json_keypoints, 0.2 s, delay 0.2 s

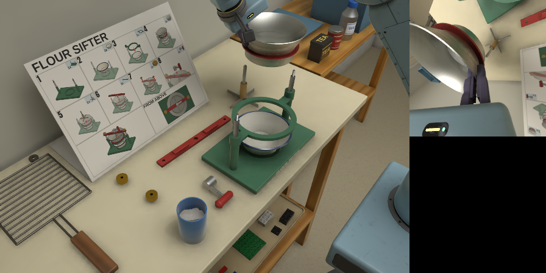R 582 5 1053, -15 -43 -89, 32 83 -46, 3. Camera 101 701 1509, 49 -55 -68, -75 -66 0
{"arm": {"points": [600.3, 57.1, 1159.8, 578.2, -4.4, 1058.5, 585.6, 14.7, 1048.0]}}

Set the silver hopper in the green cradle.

{"arm": {"points": [583.9, 124.5, 1211.3, 540.8, 77.4, 1109.2, 553.4, 90.0, 1100.0]}}
